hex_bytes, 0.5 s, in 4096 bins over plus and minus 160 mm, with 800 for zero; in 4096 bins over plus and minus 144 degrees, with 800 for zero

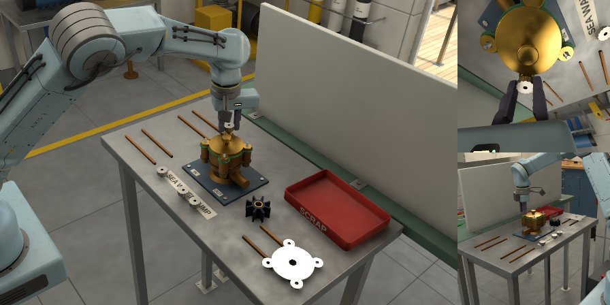R 14 600 899, 0 100 0, -97 0 -23, 25. Base. Camera 717, 3 60 80, 100 -4 0

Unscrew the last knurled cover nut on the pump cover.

8817C07FE8018034F8C96800800800
